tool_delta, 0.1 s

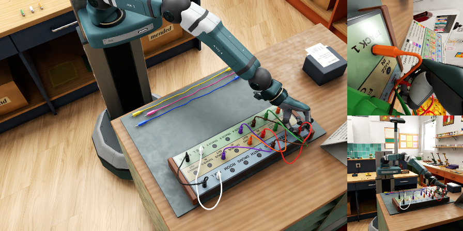R 353 1066 665, 14 67 -73, 98 0 19, 1, tips 17 34 106, 19 57 108, 6 44 66. Base. Camera 1147, -6 81 58, 100 7 0

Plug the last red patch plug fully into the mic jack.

R497500497500500500507t501496501i499506500m500501506 B500500500
